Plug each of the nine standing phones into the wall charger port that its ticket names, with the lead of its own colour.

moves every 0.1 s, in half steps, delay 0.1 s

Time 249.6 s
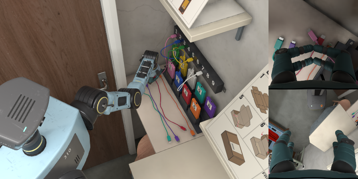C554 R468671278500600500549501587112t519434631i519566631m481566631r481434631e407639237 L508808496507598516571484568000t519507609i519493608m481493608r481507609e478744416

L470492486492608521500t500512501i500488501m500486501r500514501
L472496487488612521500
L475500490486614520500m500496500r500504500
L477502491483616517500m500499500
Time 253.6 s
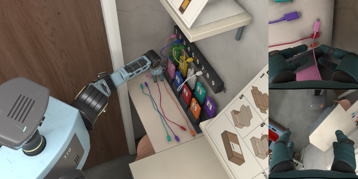C554 R468671278500600500549501587112t519434631i519566631m481566631r481434631e408639237 L515801499515593532488469594024t519520610i519480609m481480609r481520609e450738431

L503526510
L505530511
L505530511
L503530510
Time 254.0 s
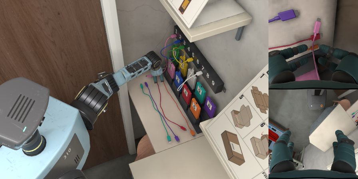C554 R468671278500600500549500587112t519434631i519566631m481566631r481434631e408639237 L516806501515594532488469594024t519520610i519480609m481480609r481520609e454738431

L502530511
L501528508
L500520507
hold
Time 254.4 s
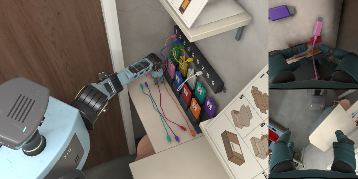C554 R468671278500600500549500587112t519434631i519566631m481566631r481434631e407639237 L517811503515594532488469594024t519520610i519480609m481480609r481520609e459737431

hold
Lt500494499i500505500m500505500r500495500
hold
Lt500495500m500505500r500495500
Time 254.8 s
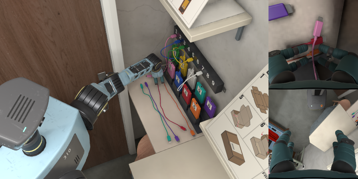C554 R468671278500600500549500587112t519434631i519566631m481566631r481434631e408639237 L517811503515593532488469594019t519518609i519482609m481482609r481518609e459737431

Lt500495500i500505501m500505500r500495500
Lt500495500m500505500r500495500
Lt500495500i500505500m500505500r500495500
Lt500495500i500505500m500505500r500495500
